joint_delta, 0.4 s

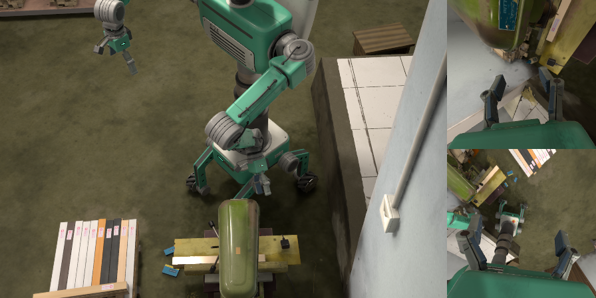R joints 152 -7 28 77 -7 -75 30, 507 -68 1137, 0 0 -100, 0 -100 0, 116. L joints 80 3 15 120 52 80 -47, 249 359 591, 29 66 -70, -5 -72 -70, 62. Torso joints 255. Base. Camera 1058 1236 2330, -37 -51 -77, -77 63 -5

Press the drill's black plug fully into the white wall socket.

L503616493525410417603500 B500500500
